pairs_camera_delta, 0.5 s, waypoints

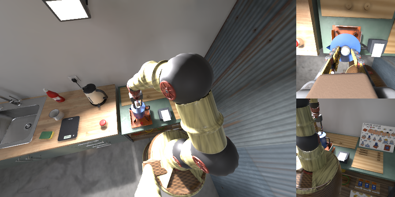R -87 56 839, 0 50 87, 96 -25 15, 41. Base. Camera 1899, 0 -50 -87

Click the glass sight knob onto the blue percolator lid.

position x=-1 y=-1 z=+0 grip=-40
